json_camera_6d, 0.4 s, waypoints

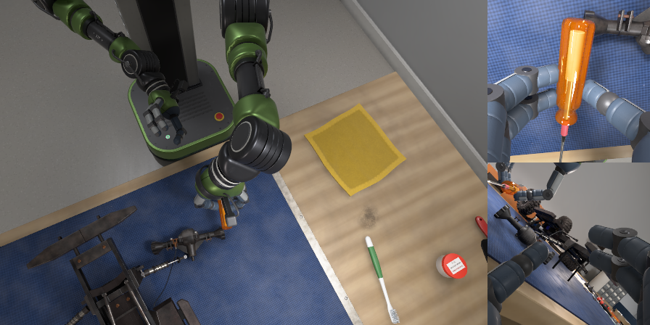R -177 -68 718, 26 73 -63, -54 -43 -72, 34, tips 0 -26 146, 12 25 146, -12 25 146. L -43 90 660, 0 46 89, -98 19 -9, 15, tips 0 18 144, 12 -14 146, -12 -14 146. Camera 722, 6 -36 -93
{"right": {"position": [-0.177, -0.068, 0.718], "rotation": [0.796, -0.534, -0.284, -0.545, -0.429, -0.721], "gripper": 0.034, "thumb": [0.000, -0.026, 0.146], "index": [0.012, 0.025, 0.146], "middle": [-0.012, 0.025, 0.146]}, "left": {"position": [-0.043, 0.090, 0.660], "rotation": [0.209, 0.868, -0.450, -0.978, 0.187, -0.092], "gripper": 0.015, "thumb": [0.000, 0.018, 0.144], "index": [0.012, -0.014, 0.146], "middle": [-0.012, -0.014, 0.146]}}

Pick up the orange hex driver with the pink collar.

{"right": {"position": [-0.176, -0.066, 0.716], "rotation": [0.802, -0.524, -0.289, -0.540, -0.428, -0.725], "gripper": 0.034, "thumb": [0.000, -0.026, 0.145], "index": [0.012, 0.025, 0.146], "middle": [-0.012, 0.025, 0.146]}, "left": {"position": [-0.062, 0.080, 0.636], "rotation": [-0.350, 0.663, -0.662, -0.936, -0.210, 0.284], "gripper": 0.000, "thumb": [0.000, -0.010, 0.129], "index": [0.012, 0.007, 0.135], "middle": [-0.012, 0.008, 0.135]}}
